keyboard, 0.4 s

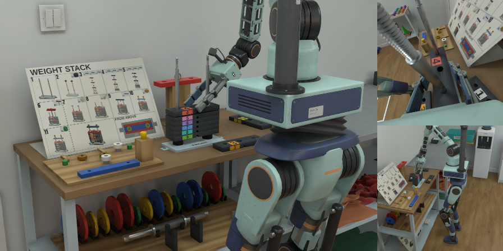R 21 374 1589, -66 61 -45, -56 1 83, 55. Base. Camera 502, 0 27 96, 100 0 0

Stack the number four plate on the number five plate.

> f5 s1 z20
